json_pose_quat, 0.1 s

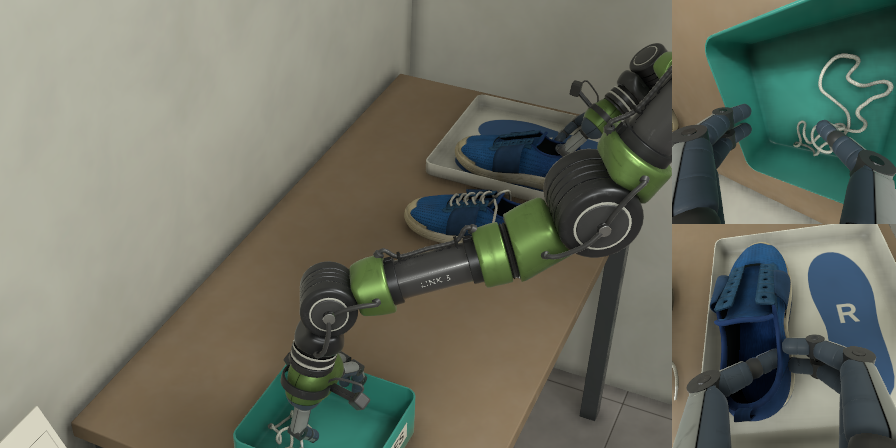R 468 -379 60, 64 -2 -77, -3 -100 1, 1, tips 0 -9 129, 12 7 130, -12 10 130. L 540 445 79, 0 -43 -90, 23 88 -42, 72, tips 0 45 145, 12 -44 147, -12 -44 147. Base. Camera 23 1438 1213, 37 -72 -59, -89 -45 -1
{"right": {"position": [0.468, -0.379, 0.060], "rotation": [0.007, 0.939, -0.011, 0.342], "gripper": 0.001, "thumb": [0.000, -0.009, 0.129], "index": [0.012, 0.007, 0.130], "middle": [-0.012, 0.010, 0.130]}, "left": {"position": [0.540, 0.445, 0.079], "rotation": [0.026, 0.115, 0.969, -0.219], "gripper": 0.072, "thumb": [0.000, 0.045, 0.145], "index": [0.012, -0.044, 0.147], "middle": [-0.012, -0.044, 0.147]}, "base": [0.000, 0.000, 0.000]}

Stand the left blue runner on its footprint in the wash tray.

{"right": {"position": [0.467, -0.379, 0.060], "rotation": [0.006, 0.939, -0.011, 0.344], "gripper": 0.000, "thumb": [0.000, 0.007, 0.117], "index": [0.012, -0.004, 0.123], "middle": [-0.012, -0.005, 0.121]}, "left": {"position": [0.539, 0.443, 0.088], "rotation": [0.009, 0.113, 0.960, -0.255], "middle": [-0.012, -0.043, 0.147]}}
